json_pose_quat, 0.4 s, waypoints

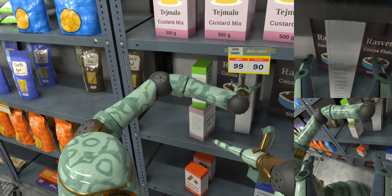R 345 -90 304, 9 93 -35, 90 -23 -37, 83, tips 0 -50 96, 0 49 97. L 620 239 248, 70 71 -6, 71 -70 0, 83, tips 0 50 96, 0 -50 97. Camera 53 -456 697, 23 84 -49, 94 -32 -10
{"right": {"position": [0.345, -0.090, 0.304], "rotation": [0.462, -0.708, -0.417, -0.335], "gripper": 0.083, "thumb": [0.000, -0.050, 0.096], "index": [0.000, 0.049, 0.097]}, "left": {"position": [0.620, 0.239, 0.248], "rotation": [0.267, -0.671, -0.279, -0.633], "gripper": 0.083, "thumb": [0.000, 0.050, 0.096], "index": [0.000, -0.050, 0.097]}}

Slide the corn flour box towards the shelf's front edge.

{"left": {"position": [0.651, 0.271, 0.247], "rotation": [0.269, -0.670, -0.281, -0.633], "gripper": 0.081, "thumb": [0.000, 0.045, 0.097], "index": [0.000, -0.043, 0.098]}}
